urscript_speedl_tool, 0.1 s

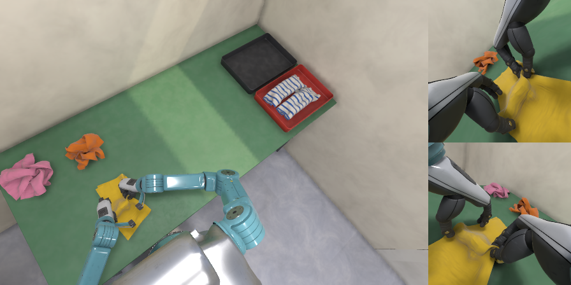R -236 1094 201, -17 94 -29, -86 0 51, 0, tips 15 35 125, 21 50 125, 4 51 126. L -292 1099 135, -2 100 3, 51 3 -86, 60, tips 15 -9 124, 21 -84 126, 4 -84 125. Base. Camera 1939, 12 91 39, 99 -13 0

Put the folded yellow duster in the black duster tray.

speedl(in_tool([-0.007, -0.004, 0.011, 0.00, 0.04, -0.01]), a=5) # right
rq_move(255) # right
set_thumb([0.000, 0.000, 0.000]) # right
set_index([0.000, 0.000, 0.000]) # right
set_middle([0.000, 0.000, 0.000]) # right
speedl(in_tool([0.009, 0.000, 0.049, 0.00, 0.00, 0.00]), a=5) # left
rq_move(97) # left
set_thumb([0.000, 0.000, 0.000]) # left
set_index([0.000, 0.000, 0.000]) # left
set_middle([0.000, 0.000, 0.000]) # left
set_base([0.000, 0.000, 0.00])
